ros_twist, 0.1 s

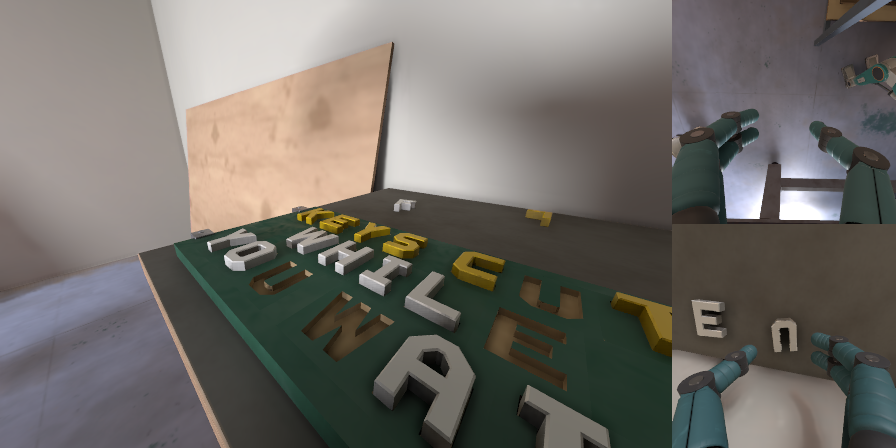R 459 -661 56, 0 0 -100, 13 99 0, 60, tips 0 -39 146, 12 37 147, -12 38 147. L 251 636 153, 0 0 -100, -43 -90 0, 56, tips 0 37 145, 12 -35 147, -12 -36 146. Base. Camera 183 31 130, 88 32 -34, 34 -94 0

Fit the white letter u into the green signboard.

right_twist: {linear: {x: -0.001, y: -0.001, z: -0.063}, angular: {x: -0.02, y: 0.04, z: 0.03}}
right_gripper: {position: 0.050}
right_thumb: {thumb_x: 0.000, thumb_y: 0.000, thumb_z: 0.000}
right_index: {index_x: 0.000, index_y: 0.000, index_z: 0.000}
right_middle: {middle_x: 0.000, middle_y: 0.000, middle_z: 0.000}
left_twist: {linear: {x: 0.000, y: 0.000, z: 0.000}, angular: {x: 0.00, y: 0.00, z: 0.00}}
left_gripper: {position: 0.056}
left_thumb: {thumb_x: 0.000, thumb_y: 0.000, thumb_z: 0.000}
left_index: {index_x: 0.000, index_y: 0.000, index_z: 0.000}
left_middle: {middle_x: 0.000, middle_y: 0.000, middle_z: 0.000}
cmd_vel: {linear: {x: 0.000, y: 0.000}, angular: {z: 0.00}}
